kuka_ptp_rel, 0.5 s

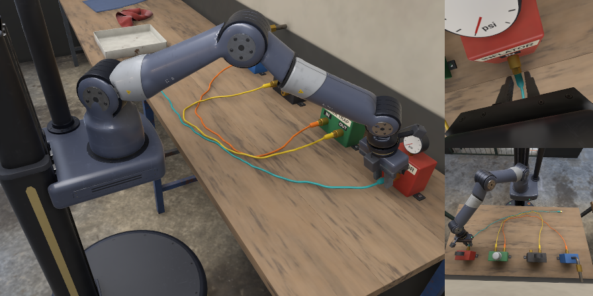R joints 39 70 40 15 55 -45, 637 -401 46, 35 -1 -94, 0 -100 1, 26. Torso joints 537. Base. Camera -51 -833 673, 36 70 -61, 89 -45 2

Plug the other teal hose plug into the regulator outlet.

PTP_REL {A1 1.12, A2 -6.66, A3 6.95, A4 1.32, A5 1.05, A6 -5.14}
GRIP(40.3)
